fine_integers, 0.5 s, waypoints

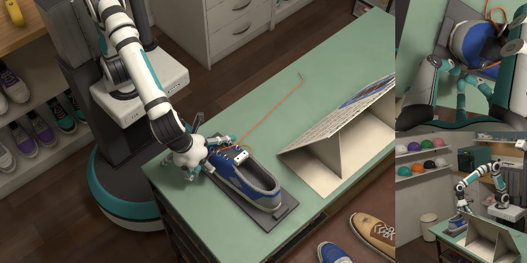R 548 -54 40, 6 29 -96, 87 -49 -9, 15, tips 0 -15 132, 113 -36 129, 8 12 133, -9 13 133, -113 -36 129. Base. Camera 1087 -420 1114, -48 33 -81, 66 75 -8
54838,-5388,4049,-25177,-14516,-2853,1450,0,-1521,13239,11281,-3632,12931,846,1244,13275,-912,1254,13259,-11291,-3621,12914,0,0,0

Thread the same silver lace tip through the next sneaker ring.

55057,-4308,3170,-25167,-14545,-2887,1465,0,-1429,13228,11278,-3626,12943,848,1258,13271,-837,1239,13219,-11285,-3616,12921,-3,12,0
